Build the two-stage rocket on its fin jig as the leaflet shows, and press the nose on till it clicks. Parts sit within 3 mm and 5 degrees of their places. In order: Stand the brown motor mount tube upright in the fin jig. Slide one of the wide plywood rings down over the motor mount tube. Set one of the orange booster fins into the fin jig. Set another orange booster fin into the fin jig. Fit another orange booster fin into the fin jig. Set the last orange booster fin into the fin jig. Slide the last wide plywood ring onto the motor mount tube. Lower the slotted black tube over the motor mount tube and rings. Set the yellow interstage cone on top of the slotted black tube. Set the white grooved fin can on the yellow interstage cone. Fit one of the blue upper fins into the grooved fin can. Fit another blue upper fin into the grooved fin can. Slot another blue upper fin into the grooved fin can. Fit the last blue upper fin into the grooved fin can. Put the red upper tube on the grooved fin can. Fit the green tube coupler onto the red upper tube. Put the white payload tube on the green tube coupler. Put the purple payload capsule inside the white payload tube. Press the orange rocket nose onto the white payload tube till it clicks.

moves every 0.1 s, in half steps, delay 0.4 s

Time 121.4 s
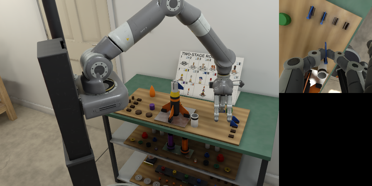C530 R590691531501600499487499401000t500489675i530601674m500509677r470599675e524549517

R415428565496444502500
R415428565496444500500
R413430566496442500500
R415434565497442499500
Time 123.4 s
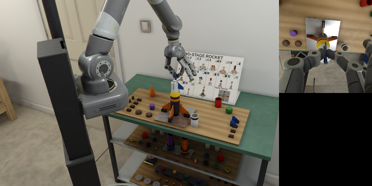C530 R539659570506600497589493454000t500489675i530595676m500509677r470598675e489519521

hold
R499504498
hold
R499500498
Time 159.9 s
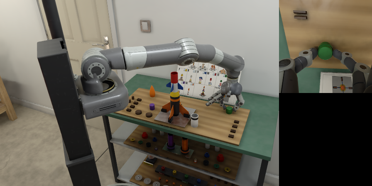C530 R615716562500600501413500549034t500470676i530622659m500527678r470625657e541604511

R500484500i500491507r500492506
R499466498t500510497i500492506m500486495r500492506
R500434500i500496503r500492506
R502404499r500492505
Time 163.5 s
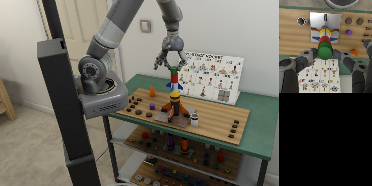C530 R534646564501600501413500549030t500471676i530596676m500525678r470595677e502521487

hold
hold
hold
hold
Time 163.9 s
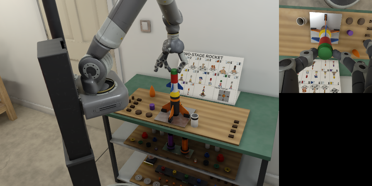C530 R535648564501600501413500549030t500471675i530596676m500525678r470595677e504523488

hold
hold
hold
hold
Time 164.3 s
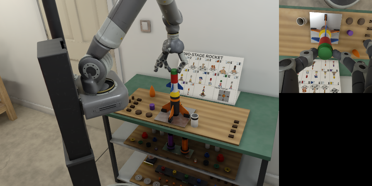C530 R535648564501600501413500549030t500471675i530596676m500525678r470595677e504522488

hold
hold
hold
hold
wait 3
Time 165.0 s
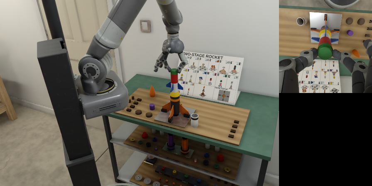C530 R535648564501600501413500549030t500471675i530596676m500525678r470595677e504522488

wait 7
Rt500506498i500499500m500492498
Rt500501500i500499500m500499500
Rt500499500i500501500m500501500
R500502500t500497500i500501500m500502500
Rt500496500m500503500
Rt500495500i500505498m500506500r500505497
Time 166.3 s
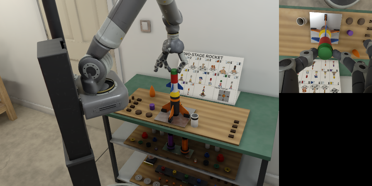C530 R535648564501600501413500549031t500471675i530595676m500525678r470595677e504522488

Ri500516491r500517491
Rt500498500i500517490r500519489
Ri500519487r500518488
Ri500514489r500513490
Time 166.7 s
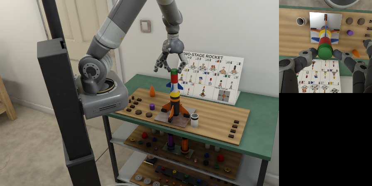C530 R535648564501600501413500549039t500467676i530597675m500529678r470595676e504523488

R500492500t500497500i500510492m500504500r500511492
R500476500i500506495r500507494
R507460492500510500500t500497500m500503500
R522444474500536500500r500502498
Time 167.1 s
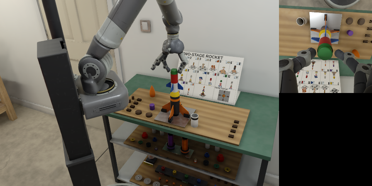C530 R535648564501600501413500549044t500465676i530618662m500533678r470617663e504523488

R543448454500564500500t500498500
R560478435499590503500t500499500
R570510425499606503500
R574530423499610503500
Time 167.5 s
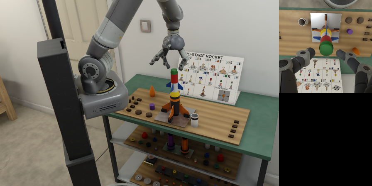C530 R537640562501600501420500560050t500462676i530624657m500536678r470624657e498519486

R568550428500600500500e528518494
R552580444499578498500e548530496
R534608463499550498500
R515622485500522500500
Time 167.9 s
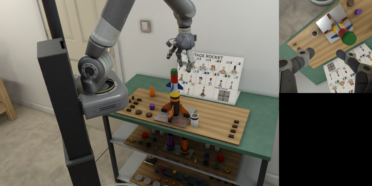C530 R551640546500600501483499599051t500462676i530624657m500536678r470624657e496517484

R501626497500506500500
R496626502
R496624502
R497620504
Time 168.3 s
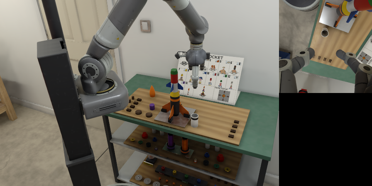C530 R560661537499600500525500597051t500462676i530624657m500536678r470624657e509526484

R497604504e549562530
R497574504e532546521
R496542502e517526514
R498518501e507510508
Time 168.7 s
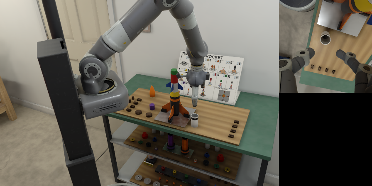C530 R559688537499600500526500596051t500462676i530624657m500536678r470624657e523540490

Re500500504
R498500501
hold
hold
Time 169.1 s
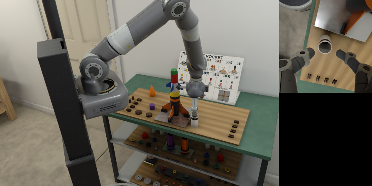C530 R559699537500600500526500597051t500462676i530624657m500536678r470624657e528548493

R500510500
R499522498
R499534498499500498500
R502540499
